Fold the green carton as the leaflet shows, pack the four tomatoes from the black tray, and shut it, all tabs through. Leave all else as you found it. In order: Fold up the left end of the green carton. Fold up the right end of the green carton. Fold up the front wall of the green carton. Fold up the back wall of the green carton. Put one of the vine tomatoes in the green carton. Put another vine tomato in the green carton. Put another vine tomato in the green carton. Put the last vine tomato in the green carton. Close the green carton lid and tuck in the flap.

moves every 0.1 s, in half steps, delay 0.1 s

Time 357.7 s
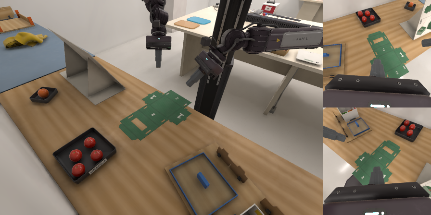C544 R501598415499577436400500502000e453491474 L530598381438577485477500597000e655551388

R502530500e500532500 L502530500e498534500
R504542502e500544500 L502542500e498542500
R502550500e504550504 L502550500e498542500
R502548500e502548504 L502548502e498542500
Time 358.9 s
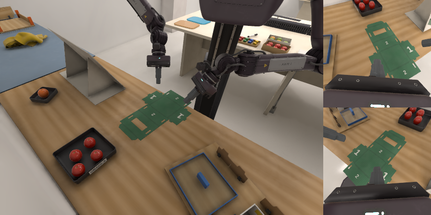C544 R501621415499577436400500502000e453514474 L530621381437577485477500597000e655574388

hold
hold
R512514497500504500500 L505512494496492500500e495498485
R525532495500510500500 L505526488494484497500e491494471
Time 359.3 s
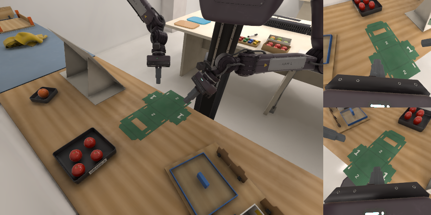C544 R501621414498577436400500503000e454516476 L530621381438577484476500597000e655573386

R535544492500514500500 L510536483494478497500e481494466
R539552490500516502500 L510542479492474497500e473496467
R539550492500516502500 L512548477490472497500e463500470
R535544494500514500500 L512546479490472497500e457502473
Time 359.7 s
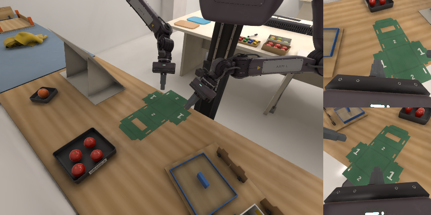C544 R508630412492577436401500512000e461530483 L531629377443577472461505592000e651572381

R525534495500510500500 L512538483490476497500e456502475
R514524497500506500500 L509530487492482497500e462500480
R508518501 L507522491496488498500e477500492
R506516501 L504518496
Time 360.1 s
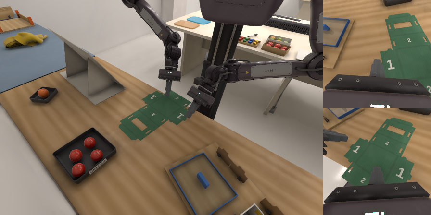C544 R513639411487577437402500520000e471543488 L533638373451576456445512583000e641573375

R504514500 L504518500
R502514500 L502516502
R502514500 L502516502
R502512502 L502516502
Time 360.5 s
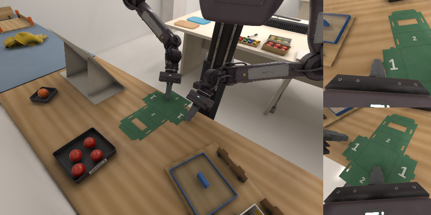C544 R513643411487576437402500520000e473545487 L534642373452576456444512582000e641573376

R502506502
hold
L502504500
hold
R502506502
R504506500 L497502506
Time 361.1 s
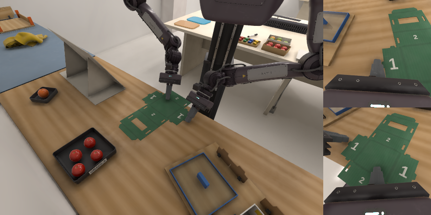C544 R513643411487576436402500520000e473545487 L534643373452576456444512582000e640573377

L491502511
L491502513
R504506500 L493502509
hold
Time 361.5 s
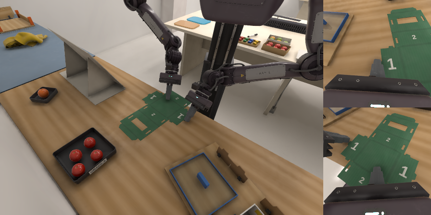C544 R514643411486576437402499521000e473545488 L533643374453576455443513581000e639574377

L495500506
L495494506
L495488506
L495482508
L495476508
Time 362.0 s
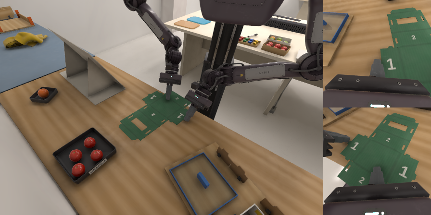C544 R514643411486576437402499521000e473545488 L533642374453576455444513582000e639574377

L493472511504500504500
L491470513508500505500
L488472515507502507500
L486474517507502507500
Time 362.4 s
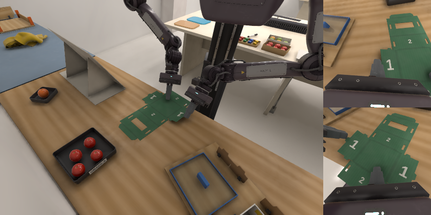C544 R514643411486576437402499521000e473545488 L531636375452576457443510582000e640573376

R502506502 L486476521510502505500
L486478521510502505500
R502506504 L483484524508502505500
L481490526506502505500
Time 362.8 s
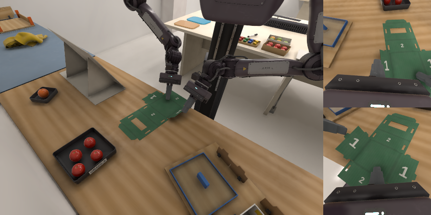C544 R514643411486576437402500521000e473545487 L529631378449577461443503582000e640573377

L477496530
L477504530
L477502524
L482502522500502500500
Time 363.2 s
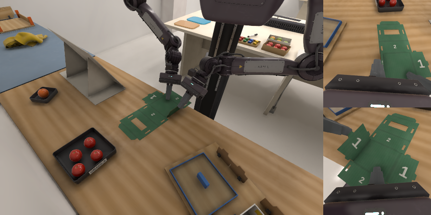C544 R513643411486576436402500521000e473545488 L524630383447576463444501583000e636575378

L491500525500516502500
L499498528500532504500
L495500526498538504500e536496500
L488504523498538504500e522496498
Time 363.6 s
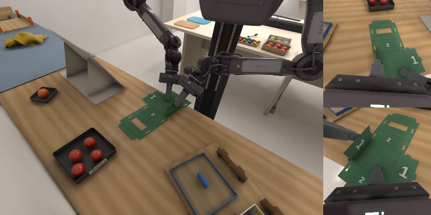C544 R513643411487576436402500520000e473545488 L521631388442576470454500589000e637575378

L484508520499538506500
L486510517500534504500
L493506511500520502500
hold
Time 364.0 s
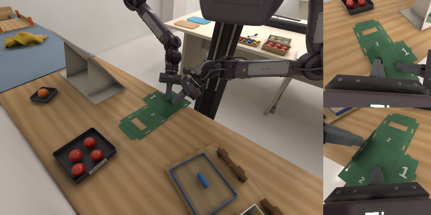C544 R513643411487576436402500520000e473545488 L518633393433573487482501598000e640573376

hold
hold
hold
L495506508500516502500
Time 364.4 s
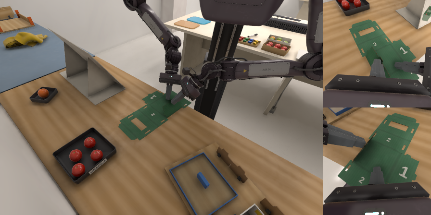C544 R513643411487576436402500520000e473545488 L518633393433573488483501599000e640573376

L489512513500532502500
L489516513500536502500
L491518513502536502500
L493518511502536502500
